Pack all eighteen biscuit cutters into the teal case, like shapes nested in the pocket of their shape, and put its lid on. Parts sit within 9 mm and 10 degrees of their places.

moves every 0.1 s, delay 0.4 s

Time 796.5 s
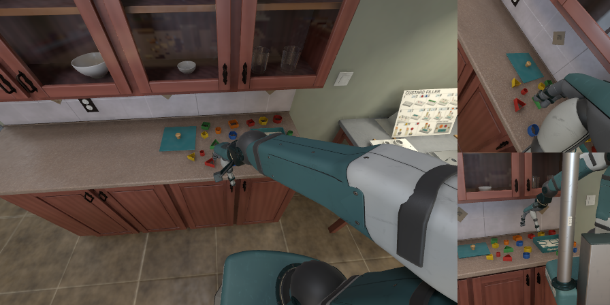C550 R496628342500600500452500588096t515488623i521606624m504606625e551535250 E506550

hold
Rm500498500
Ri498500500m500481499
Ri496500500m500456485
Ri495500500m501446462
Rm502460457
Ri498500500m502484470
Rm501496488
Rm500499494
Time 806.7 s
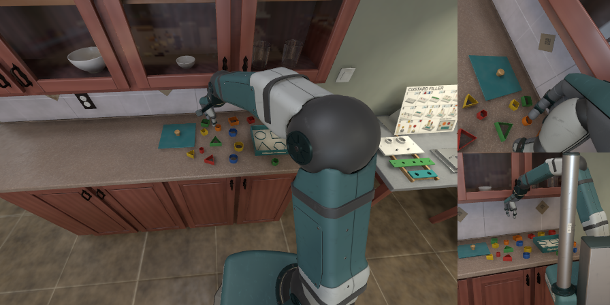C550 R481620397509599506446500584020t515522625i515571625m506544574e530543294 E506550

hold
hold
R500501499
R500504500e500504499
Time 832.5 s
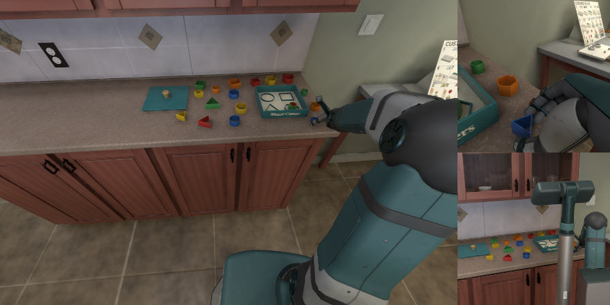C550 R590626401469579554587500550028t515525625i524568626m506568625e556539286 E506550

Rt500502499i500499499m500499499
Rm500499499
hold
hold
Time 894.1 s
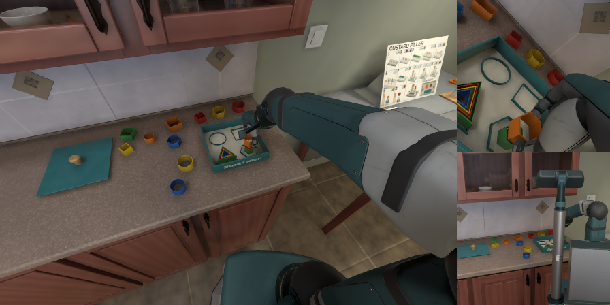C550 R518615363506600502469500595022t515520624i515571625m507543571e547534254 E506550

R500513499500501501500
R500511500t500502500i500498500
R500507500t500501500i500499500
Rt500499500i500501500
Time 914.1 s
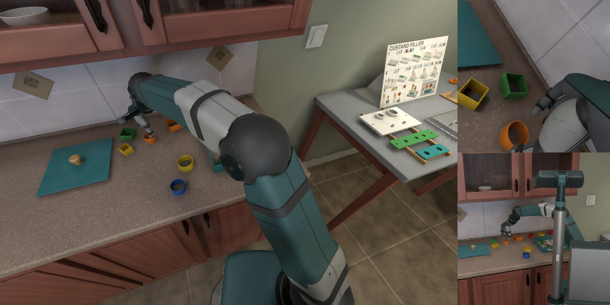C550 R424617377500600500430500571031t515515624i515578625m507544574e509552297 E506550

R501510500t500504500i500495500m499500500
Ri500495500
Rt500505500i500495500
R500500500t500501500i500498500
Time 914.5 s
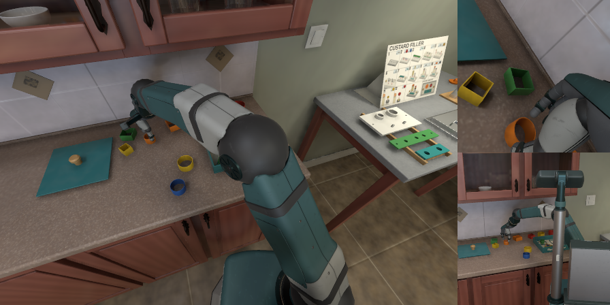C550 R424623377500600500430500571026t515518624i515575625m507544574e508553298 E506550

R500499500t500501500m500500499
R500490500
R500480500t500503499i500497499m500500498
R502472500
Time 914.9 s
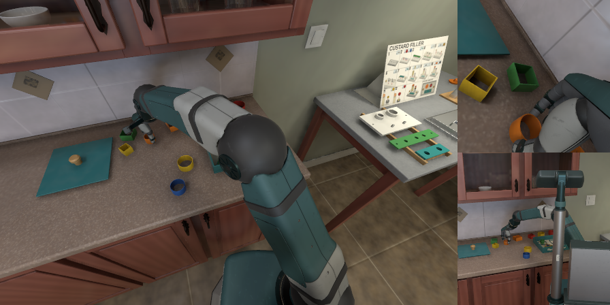C550 R425625377500600500430500571022t515521625i515572625m506544574e508553298 E506550

R505471500i500497500
R515479500500502500500
R527489500500503500500m500500499
R538496500500505500500
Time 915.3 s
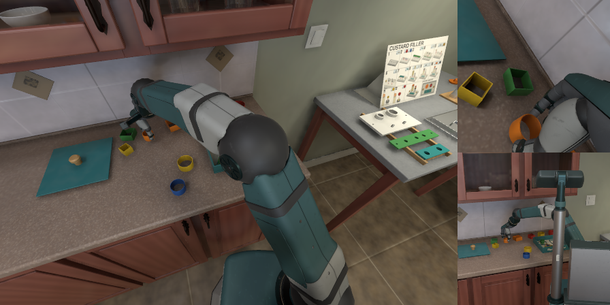C550 R424620377500600500430500571021t515521624i515571625m506544572e509553297 E506550

R547499501500506500500
R551501501500507500500
R552501501500508500500
R552500502499508499500
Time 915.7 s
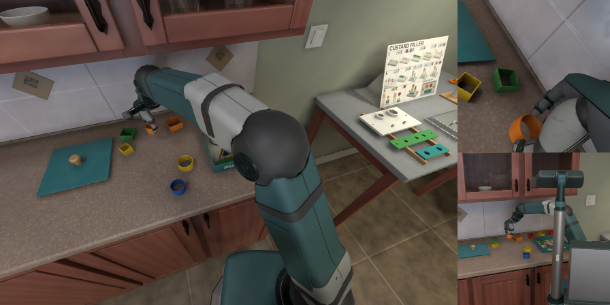C550 R433612377500600500432500574021t515521624i515571626m506543571e513549294 E506550

R552500502499508499500
R553501502500508499500
R552500502500509500500
R550500502500509500500
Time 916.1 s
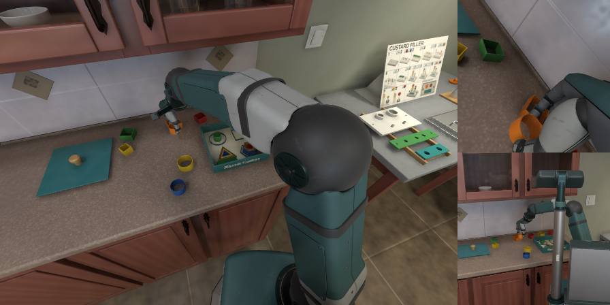C550 R454612377499600500441499581021t515521624i515571626m506543571e524542288 E506550

R546500502500508499500
R537500502499506499500
R527500502499505499500
R515501502
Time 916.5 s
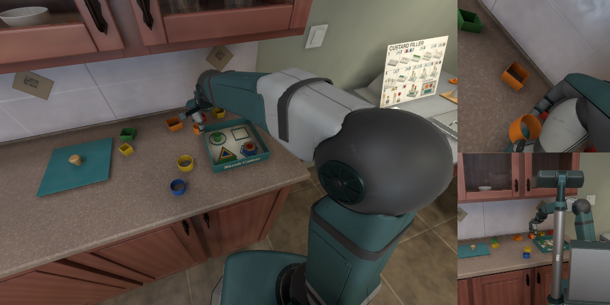C550 R475613378499600500452499588021t515521624i515571626m506543571e534538280 E506550

hold
hold
R501499500
R501500500
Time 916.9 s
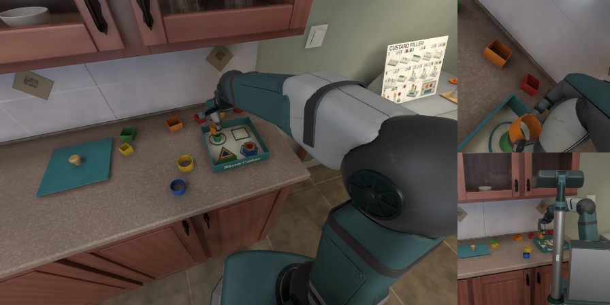C550 R488613378500600500460500591021t515521624i515571626m506543571e538536276 E506550

R500506500
R499512500501499500500
R499513500
R500511500
R500512500
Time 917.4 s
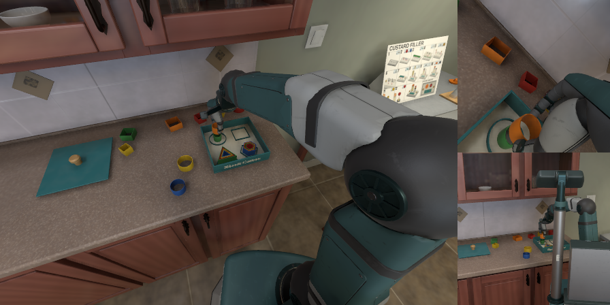C550 R489613378500600500460500591021t515521624i515571626m506543571e539536275 E506550

R501513500
R501512500
R500510500t500502500i500498499
R500506500t500501500i500499500
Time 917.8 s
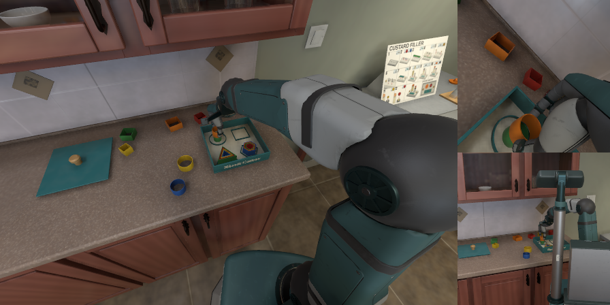C550 R489618378500600501459500591021t515521624i515571626m506543571e538536277 E506550

Rt500499500i500501500
Rt500497500i500503500
Rt500496500i500504500
Rt500498500i500504500
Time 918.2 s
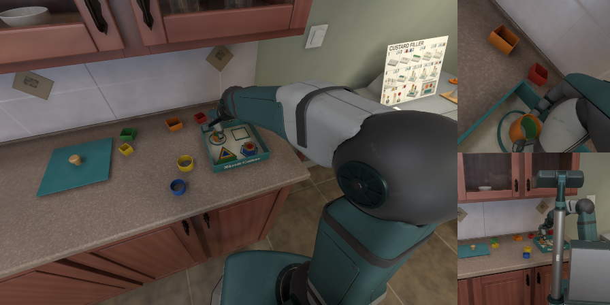C550 R489623378500600501459500591021t515521624i515571626m506543571e537537278 E506550

R500500500m500500502
Ri500501500
Rm500500503
Ri500499500
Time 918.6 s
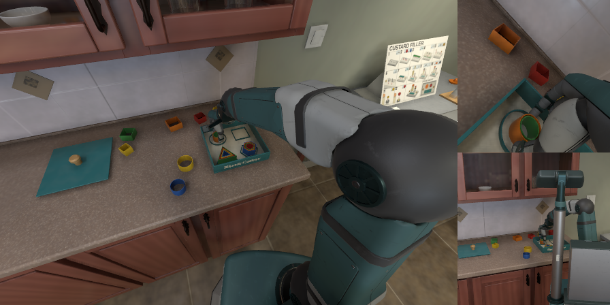C550 R489623378500600501459499591025t515518624i515574626m506543571e537537278 E506550

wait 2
R500489500
R500479499t500494500i500506500
R497476493499500501500
R492481485499500502500
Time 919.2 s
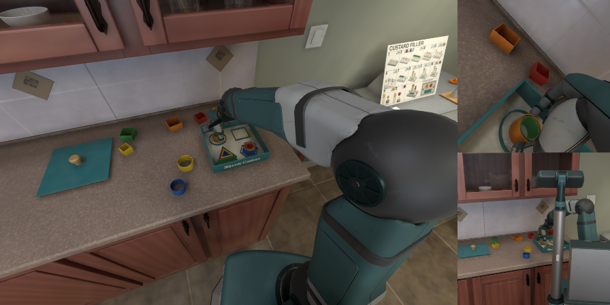C550 R489623378500600501459499591027t515518624i515576626m506543574e537537278 E506550

R486489473498500503500
R482497462497500505500
R477500456497499506500
R475501454497499506500
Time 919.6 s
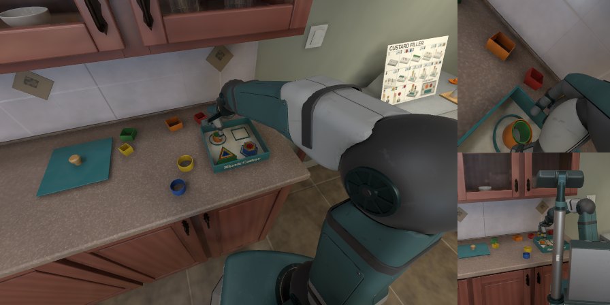C550 R489617377500600500459500591033t515514624i515580626m506543574e538536276 E506550

R474501452497498506500
R474501451497497506500
R474501451496497506500
R474501452496497506500
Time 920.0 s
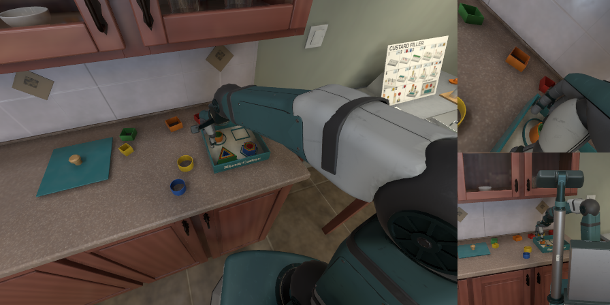C550 R481614362493600497459500591036t515512624i515582626m506543574e542534266 E506550

R475500455497496506500
R478501461497496505500
R484505472497497504500
R489509483
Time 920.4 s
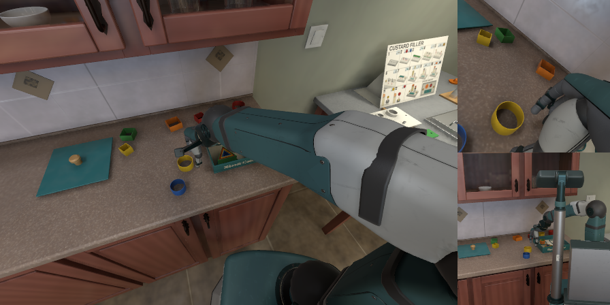C550 R471615342485599493455500589036t515512624i515582626m506543574e548534257 E506550

R494507492
hold
hold
hold
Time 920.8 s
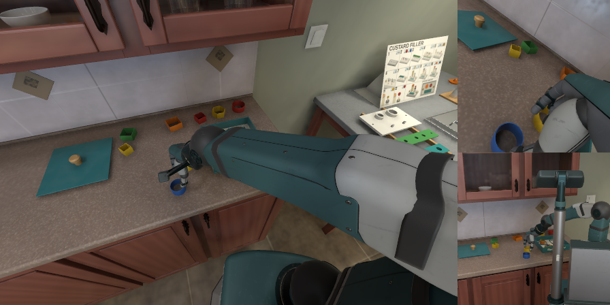C550 R463616327479597488451500587036t515512624i515582626m506543574e552535254 E506550

R499508499
R499515499t500506500i500494500
R499518499500500500500i500489500
R500517500t500506500
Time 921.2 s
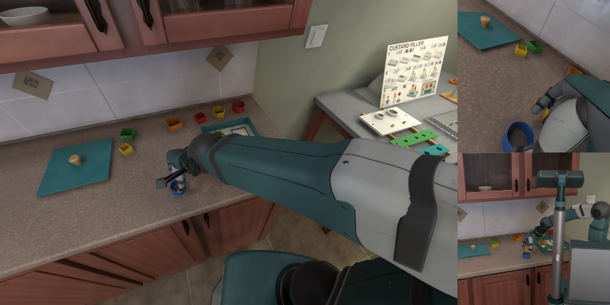C550 R461617325478597487451500587036t515512624i515582626m506543574e552535254 E506550

R501511500t500504500
Rt500501500
Ri500497499m500500499
Rm500500498
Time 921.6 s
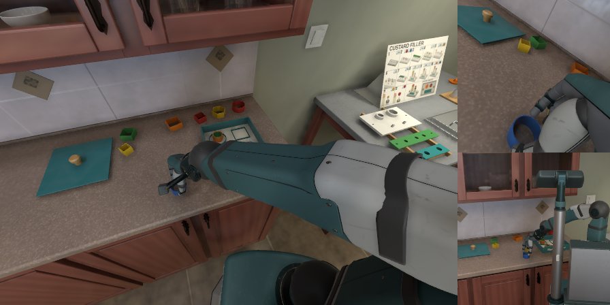C550 R461623325478597487450500587027t515517624i515574626m506543574e550534256 E506550

R500498500t500502500m500500498
R500489500i500498500m500500498
R500478500
R501471503500501500500
R504471507500502500500
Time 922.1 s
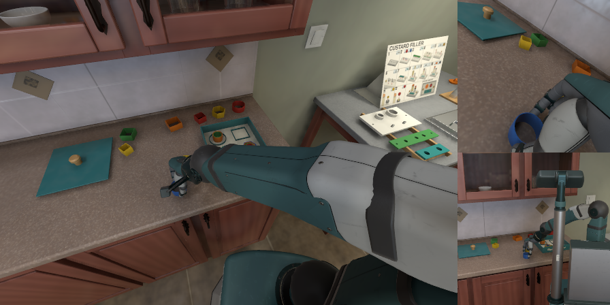C550 R461625325478597487450500587027t515516624i515573625m506543573e549534257 E506550

R509481517500505500500
R515491529500508500500
R521498539500511500500
R525500546500513500500
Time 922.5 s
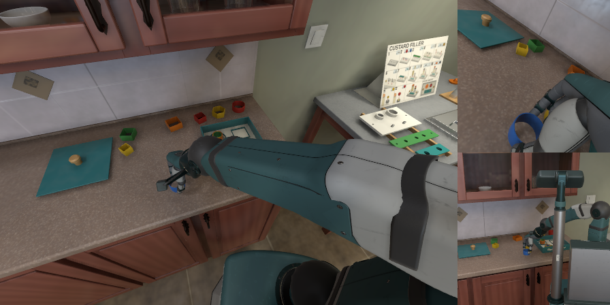C550 R461617325477597487451500587027t515516625i515573626m506543571e552535254 E506550

R527501549500513500500
R528501551501512500500
R529501551501512500500
R529501550501512500500
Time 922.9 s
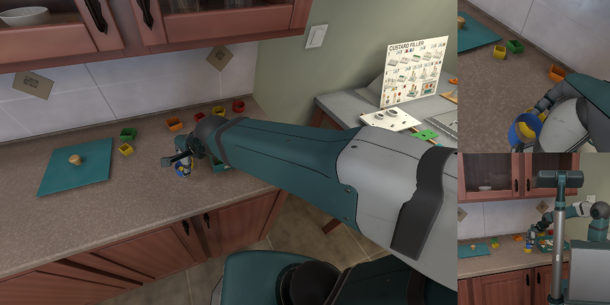C550 R467612336476597490461500592027t515516625i515573626m506543571e551534254 E506550

R528502549501511500500
R526501545501509499500
R522501536500507499500
R517501526501505500500
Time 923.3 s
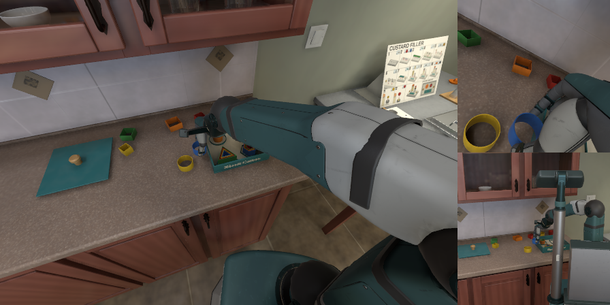C550 R477612356474596494478500598027t515516625i515573626m506543571e545534261 E506550

R510500515501503500500
hold
hold
hold
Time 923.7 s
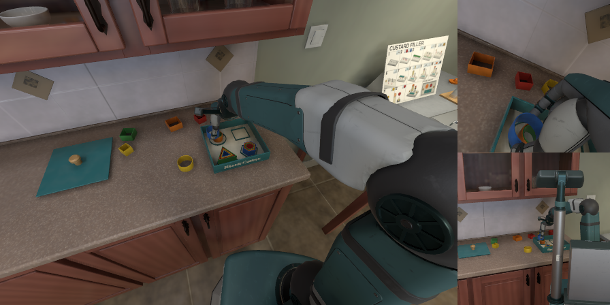C550 R487613374474597497491501600027t515516625i515573626m506543571e541535271 E506550

R502506501
R502512501
R501514500
R500512500
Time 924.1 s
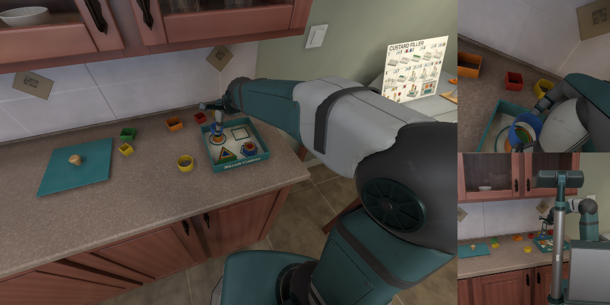C550 R489613378474597498494500600027t515516625i515573626m506543571e540535273 E506550

R499511500
R499513500
R500513500
R500510500t500501500i500498500
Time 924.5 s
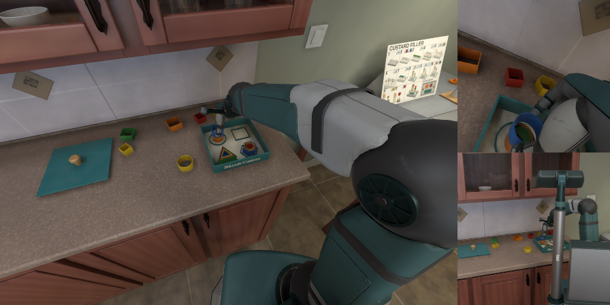C550 R490617378474597498494500600027t515516625i515573626m506543571e540536274 E506550

R500505500i500499500
Rt500499500i500501500
Rt500497500i500503500
Rt500496500i500504500
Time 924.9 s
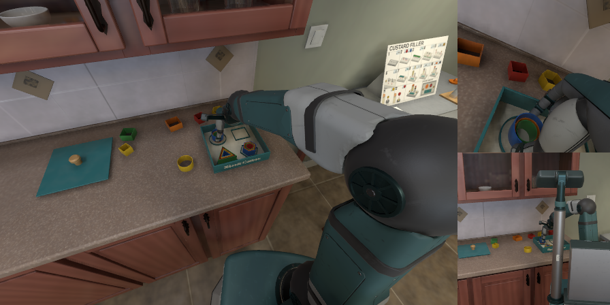C550 R489622378474597498494500600027t515516625i515573626m506543571e539536276 E506550

Rt500497500i500505500
Rt500501500m500500502
hold
Rm500500502
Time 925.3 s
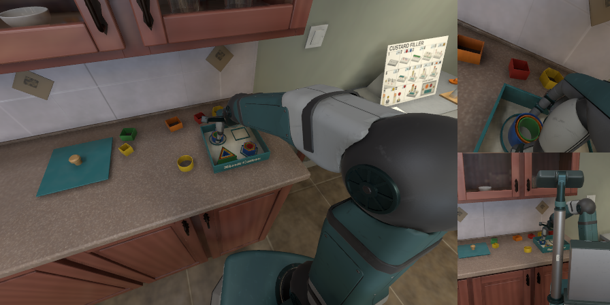C550 R489623378474597498494500600029t515515625i515575626m506543571e539536277 E506550

hold
Rm500500501
hold
hold
R500489500
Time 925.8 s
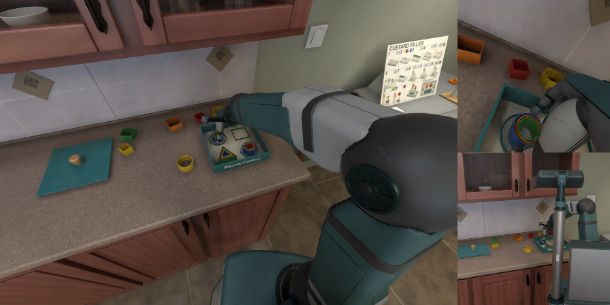C550 R489623378474597498494500600032t515514625i515580626m506543574e539536277 E506550

R500479499
R497477495500497498500
R493482492501493497500t500494500i500505500
R488490488501490495500
R485496484501488494500
R482500481501485493500
